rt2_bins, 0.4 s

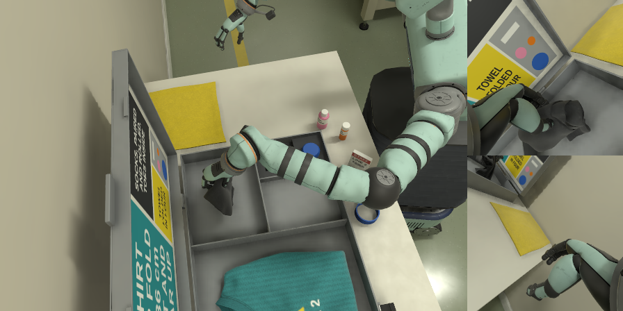R 708 -90 106, 14 10 -99, 81 57 17, 51, tips 12 7 105, 18 71 105, 3 71 105. L 677 421 109, -7 -3 -100, -96 -26 7, 10, tips 7 -29 104, 18 -50 104, 4 -54 105. Base. Camera 522 856 1024, 12 -49 -86, -99 -11 -7

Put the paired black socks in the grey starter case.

0 128 128 128 128 128 128 94 128 128 128 128 128 128 128 128 128 143 132 118 128 128 128 255 128 128 128 128 128 128 128 128 128 128 128 128
